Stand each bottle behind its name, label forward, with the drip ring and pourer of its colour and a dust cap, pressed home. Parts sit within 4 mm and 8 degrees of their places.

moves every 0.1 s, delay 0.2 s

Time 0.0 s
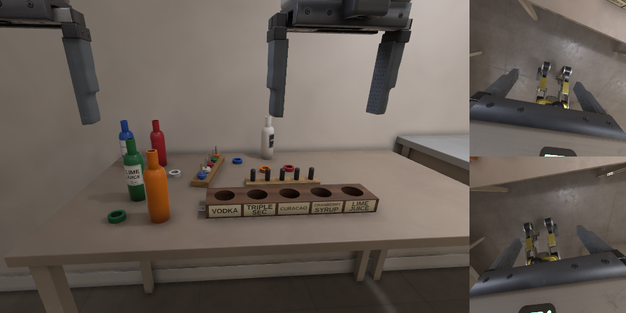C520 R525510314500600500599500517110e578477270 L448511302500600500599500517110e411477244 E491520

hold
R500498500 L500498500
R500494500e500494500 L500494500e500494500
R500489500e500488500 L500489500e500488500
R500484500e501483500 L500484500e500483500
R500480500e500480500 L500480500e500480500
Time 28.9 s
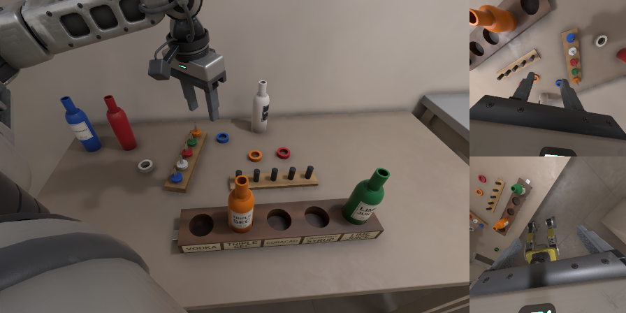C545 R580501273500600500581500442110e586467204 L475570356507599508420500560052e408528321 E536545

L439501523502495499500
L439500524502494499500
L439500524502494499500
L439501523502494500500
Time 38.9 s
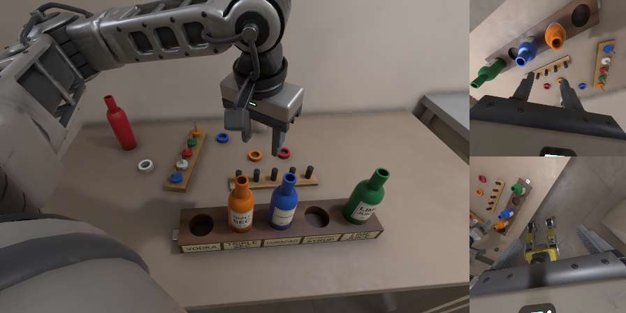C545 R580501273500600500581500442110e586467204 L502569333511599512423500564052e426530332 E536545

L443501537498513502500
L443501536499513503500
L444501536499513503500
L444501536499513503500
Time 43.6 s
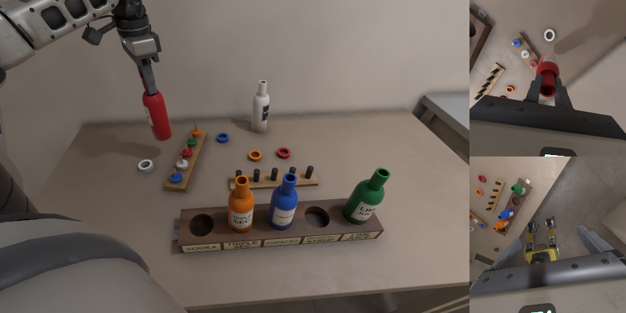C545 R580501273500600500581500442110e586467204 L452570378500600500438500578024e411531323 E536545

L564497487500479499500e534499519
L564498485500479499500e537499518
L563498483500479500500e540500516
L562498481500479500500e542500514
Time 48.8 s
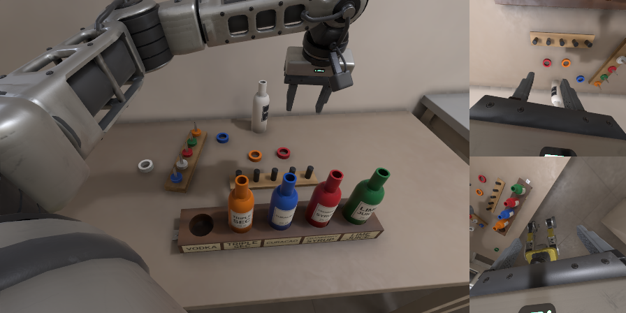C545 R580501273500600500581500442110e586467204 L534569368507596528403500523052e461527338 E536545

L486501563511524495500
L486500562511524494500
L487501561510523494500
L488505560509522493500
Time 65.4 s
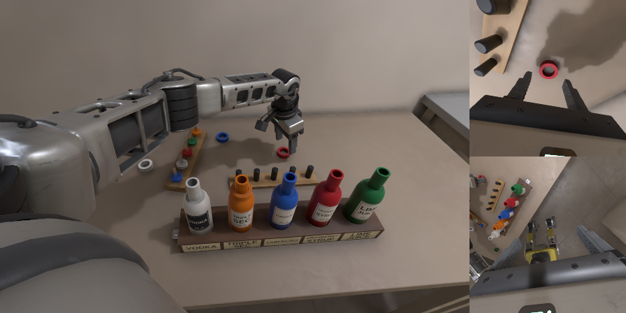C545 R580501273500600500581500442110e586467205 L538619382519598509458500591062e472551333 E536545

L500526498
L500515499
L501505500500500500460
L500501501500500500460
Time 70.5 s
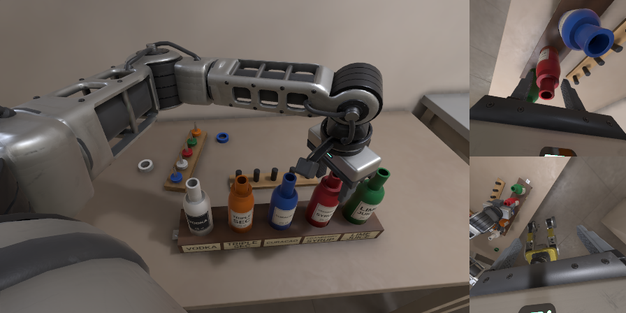C545 R580501273500600500581500442110e586467204 L547586320519598509458500591056e468540336 E536545

L492469510
L484485523
L475501535
L469514543
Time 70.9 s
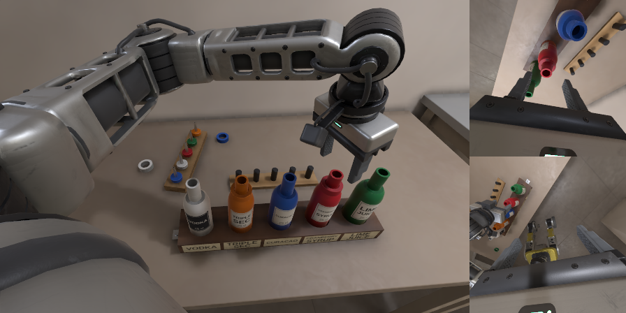C545 R580501273500600500581500442110e586467205 L545574323519598509458500591062e464534338 E536545

L466521547
L466524548
L466524547
L466525546
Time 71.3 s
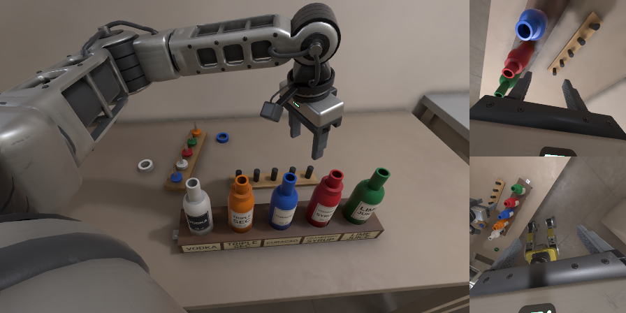C545 R580501273500600500581500442110e586467204 L530582344519598508458500591062e448538337 E536545

L466524546
L466524547
L467524547
L467524547e489502496
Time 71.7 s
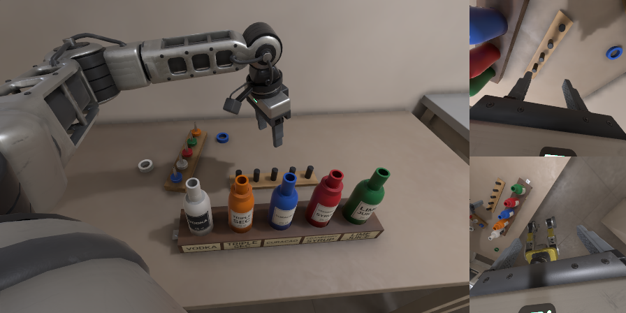C545 R580501273500600500581500442110e586467204 L515592365519598508458500591062e437541335 E536545

L466524546
L466524547
L467527545
L470530543
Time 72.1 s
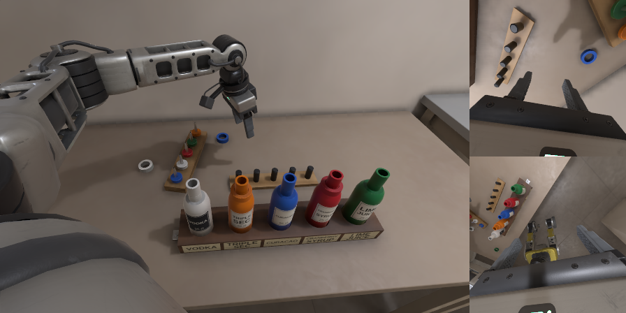C545 R580501273500600500581500442110e586467204 L500603385519598508458500591062e435543334 E536545

L476531535
L485531522
L493523511
L498511503
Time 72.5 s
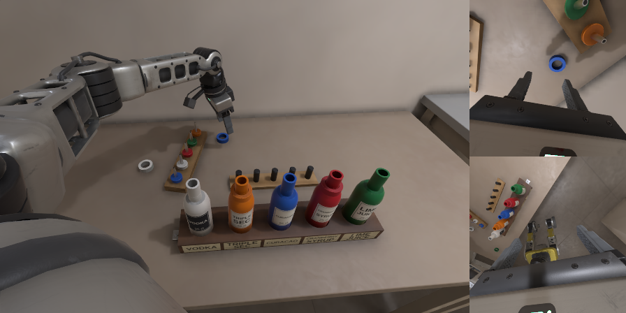C545 R580501273500600500581500442110e586467204 L489617400519598508458501591062e442548334 E536545

hold
L501500500
hold
hold
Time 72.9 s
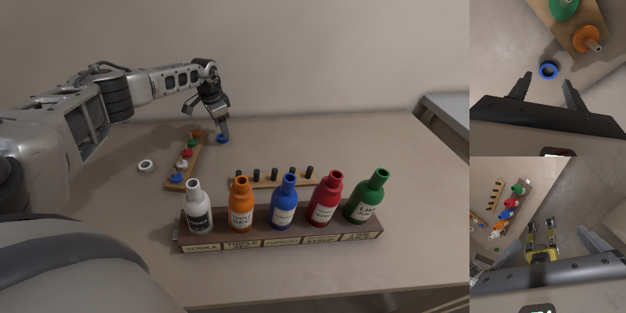C545 R580501273500600500581500442110e586467204 L488619400519598509458500591062e443549334 E536545

L501515499
L501527498
L500523498
L500509500500500500460
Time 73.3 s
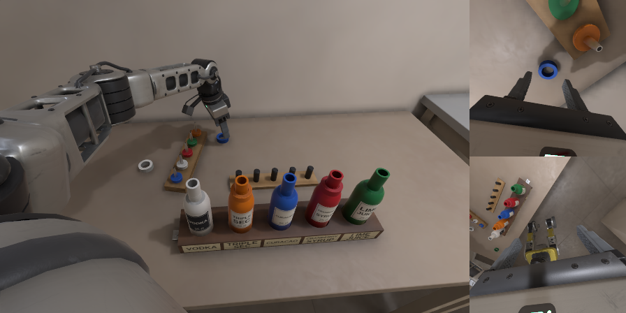C545 R580501273500600500581500442110e586467205 L488624400519598509458500591062e446552334 E536545

L500502500500499500460
L500500500500499500460
L500500500500500500490
L500498500500500500490
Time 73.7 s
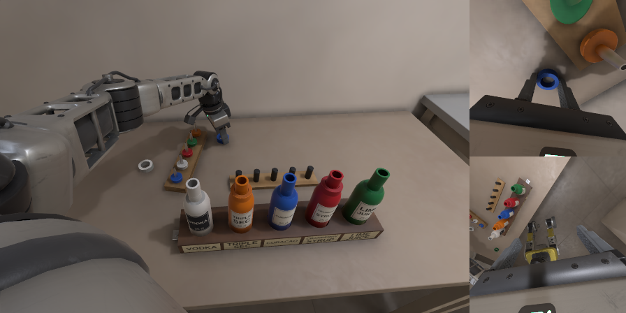C545 R580501273500600500581500442110e586467204 L488628400519598509458500591041e447553334 E536545

L500487500500500500490
L501473497
L507462485
L513458470
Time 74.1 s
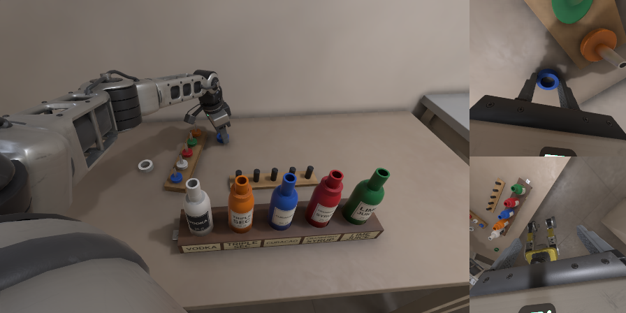C545 R580501273500600500581500442110e586467204 L489622400519598509458500591041e443550334 E536545

L518461459
L520466452
L522469449
L523470448
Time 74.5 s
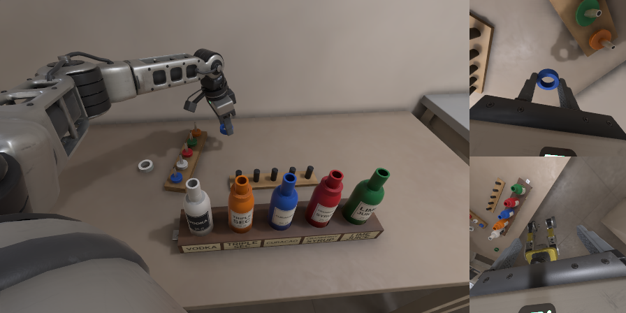C545 R580501273500600500581500442110e586467204 L496605384519598509458499591041e430543332 E536545

L523470448
L523470448
L523470449
L524471448e512490506
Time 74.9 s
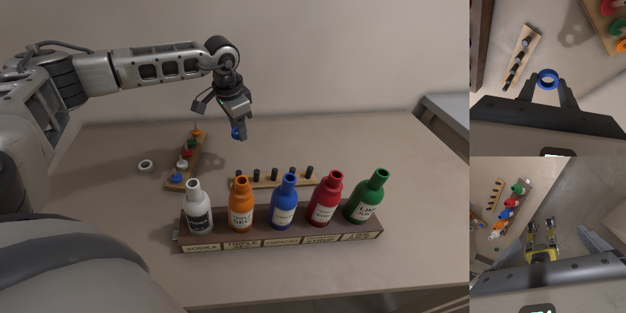C545 R580501273500600500581500442110e586467204 L505592361519598509458499591041e427540332 E536545

L524471448
L523470448
L523471448
L523474449
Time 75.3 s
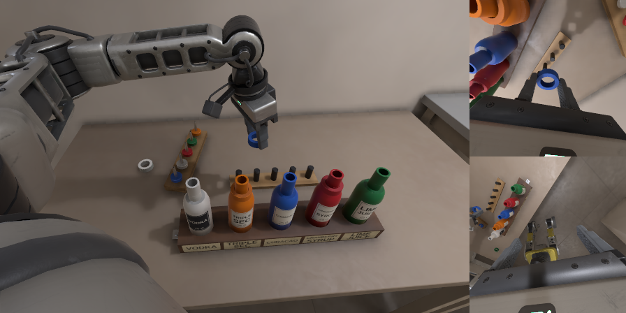C545 R580501273500600500581500442110e586467205 L514580342519598509457500591041e434535335 E536545

L520484455
L516497464
L509512479
L504521491
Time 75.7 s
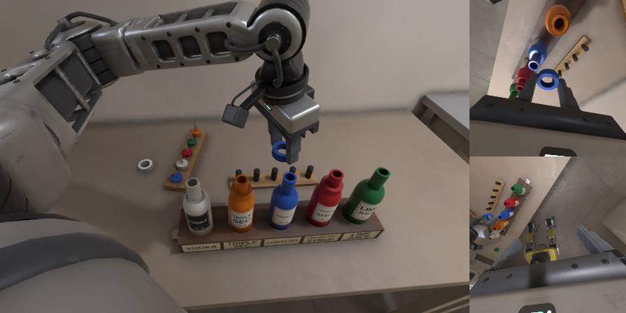C545 R580501273500600500581500442110e586467205 L523572321519598509458500591041e447533338 E536545

L501515498
hold
L500500500
hold
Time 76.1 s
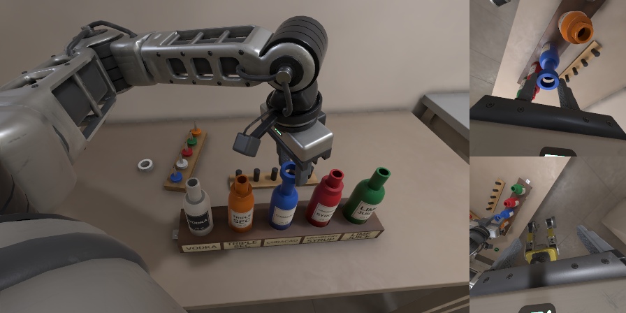C545 R580501273500600500581500442110e586467204 L525578317519598509458500591041e448536337 E536545

L500501500
L500502500
L500503501
L499504501
L499506501
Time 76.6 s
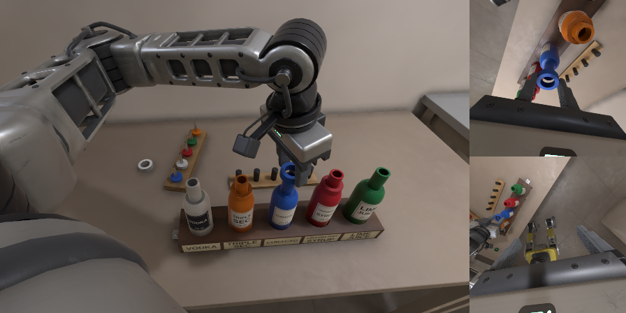C545 R580501273500600500581500442110e586467205 L525578317519598509458500591041e448537337 E536545

L500508500
L500510500
L500511500
L500512500
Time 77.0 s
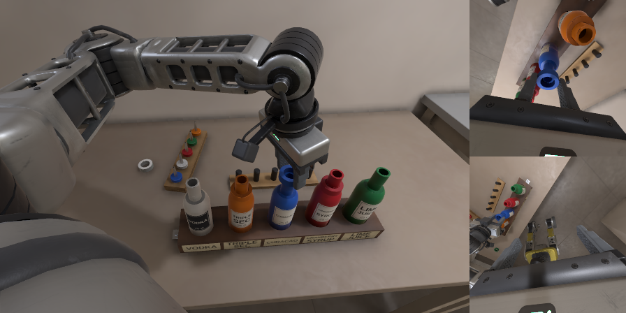C545 R580501273500600500581500442110e586467205 L525581318519598509458500591041e447538337 E536545

L500512500
L500512500
L500512500
L500511500
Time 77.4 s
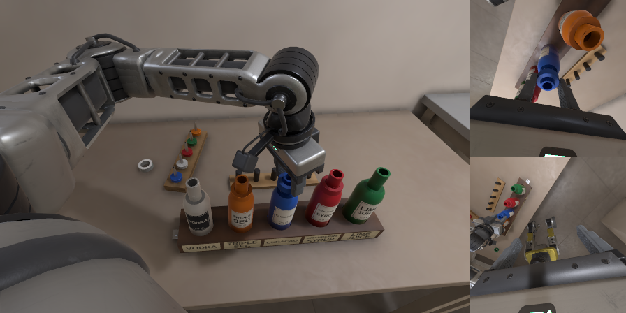C545 R580501273500600500581500442110e586467205 L525586318519598509458500591041e447541337 E536545

L500507500
hold
hold
L500501500500500500515
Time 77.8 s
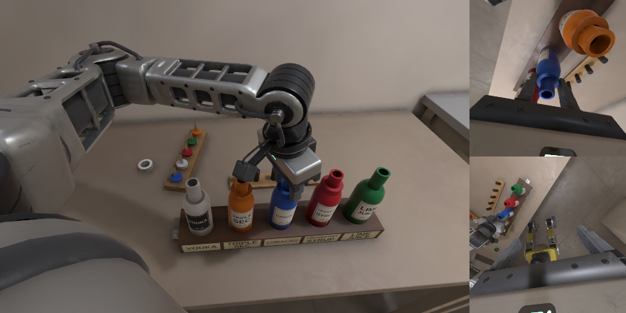C545 R580501273500600500581500442110e586467205 L525590318519598509458500591041e447542337 E536545

hold
hold
hold
L500492500
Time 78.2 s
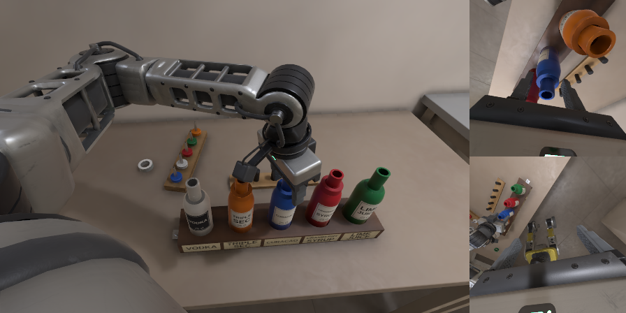C545 R580501273500600500581500442110e586467204 L525590318519598509458500591056e447542337 E536545

L500477500
L499465501500501500506
L497462503500502500500e499480502
L489471513500506500500e486483499
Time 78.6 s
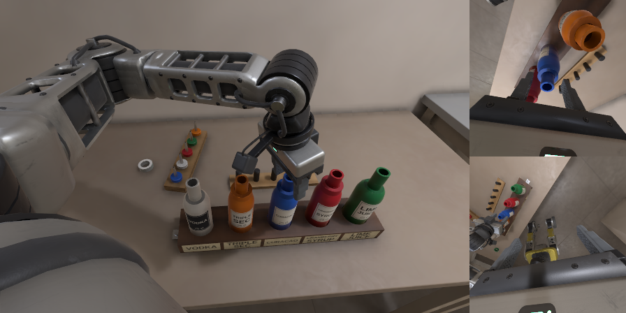C545 R580501273500600500581500442110e586467205 L525581318519598509458500591062e447539337 E536545

L477488527500511500500
L467504537500516500500
L459516541500520500500
L455521540500522500500
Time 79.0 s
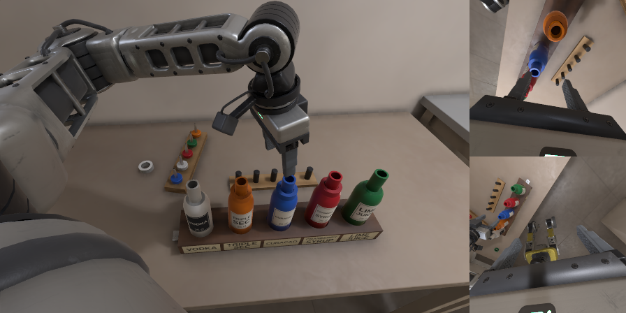C545 R580502273500600500581500442110e587467204 L516576328520598506472500596062e434536335 E536545

L453523539500522500500
L451524537500522500500
L449524534501522500500
L447524531501522500500
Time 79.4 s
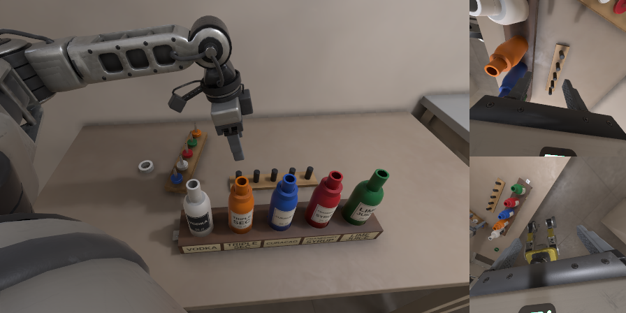C545 R580502273500600500581500442110e587467204 L492587347521598498508501600062e415536325 E536545

L446523528500523500500
L444523525500523501500
L443523522501522500500
L442524519501522500500
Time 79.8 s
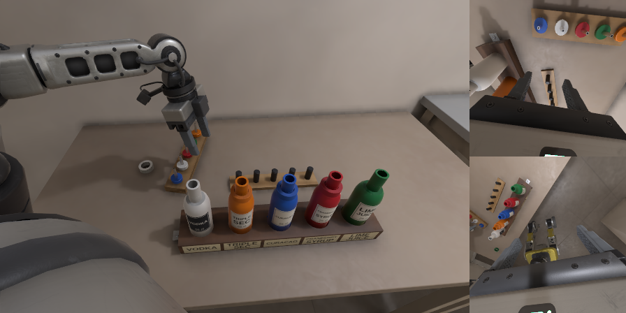C545 R580502273500600500581500442110e586467204 L468597358519598491540500592062e404534317 E536545

L440524517500522500500
L441526514500522501500
L443529510501521500500
L453531507501516500500
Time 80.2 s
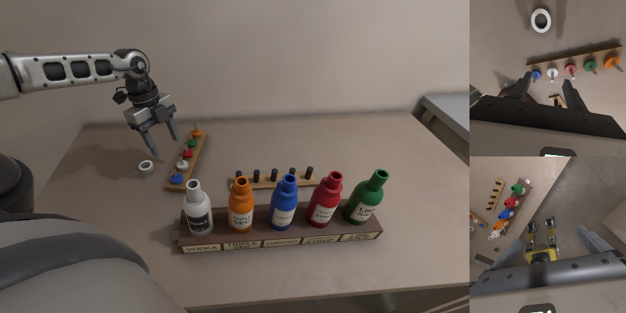C545 R580502273500600500581500442110e587467204 L443609365516598486567500574062e400533313 E536545

L469531504500510501500
L485524502500506501500
L495512500
hold
